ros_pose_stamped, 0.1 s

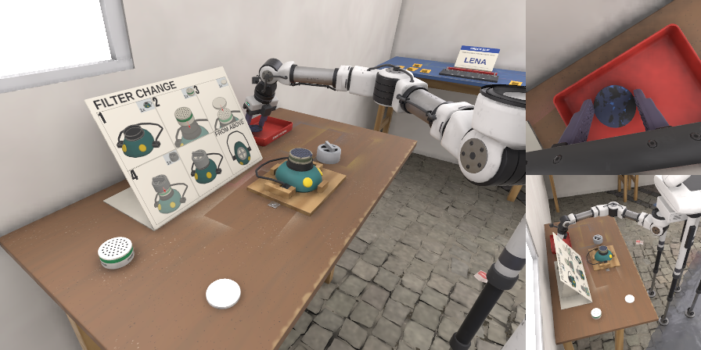R 945 -224 856, 38 -11 -92, -30 -95 -1, 58. Base. Camera 302 644 1280, 49 -71 -51, -82 -58 2
pose: {position: {x: 0.9452, y: -0.2237, z: 0.8565}, orientation: {x: 0.968, y: -0.152, z: 0.199, w: 0.025}}
gripper: {position: 0.0579}
base: {forward: 0.0000, left: 0.0000, turn_left: 0.000}

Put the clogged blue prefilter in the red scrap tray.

pose: {position: {x: 0.9451, y: -0.2228, z: 0.8404}, orientation: {x: 0.968, y: -0.152, z: 0.200, w: 0.025}}
gripper: {position: 0.0481}
base: {forward: -0.0002, left: 0.0002, turn_left: 0.000}
